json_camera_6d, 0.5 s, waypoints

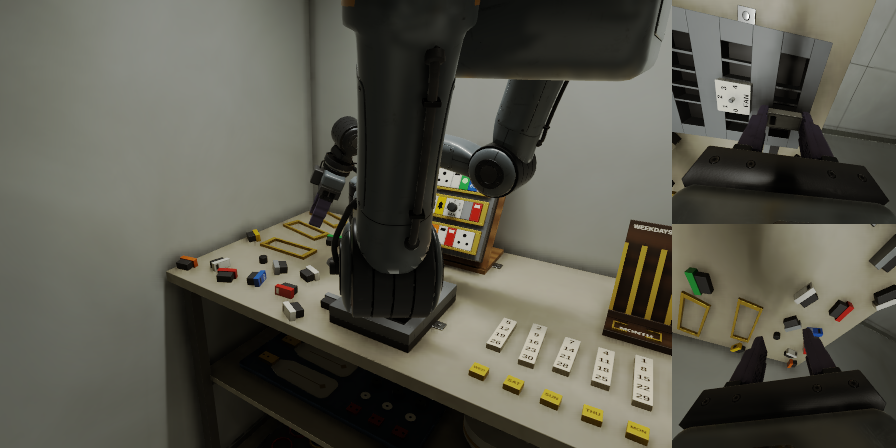R -46 -20 1057, -37 83 42, 1 46 -89, 52. L 73 131 856, 0 94 35, -58 29 -76, 44. Base. Camera 500, -1 -94 -35
{"right": {"position": [-0.046, -0.020, 1.057], "rotation": [0.927, 0.328, 0.181, 0.012, 0.458, -0.889], "gripper": 0.052}, "left": {"position": [0.073, 0.131, 0.856], "rotation": [0.813, 0.202, -0.546, -0.582, 0.287, -0.761], "gripper": 0.044}, "base": [0.000, 0.000, 0.000]}

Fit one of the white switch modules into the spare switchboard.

{"right": {"position": [-0.047, -0.020, 1.056], "rotation": [0.927, 0.328, 0.181, 0.012, 0.458, -0.889], "gripper": 0.052}, "left": {"position": [0.074, 0.158, 0.866], "rotation": [0.813, 0.203, -0.546, -0.582, 0.289, -0.760], "gripper": 0.034}, "base": [0.000, 0.000, 0.000]}
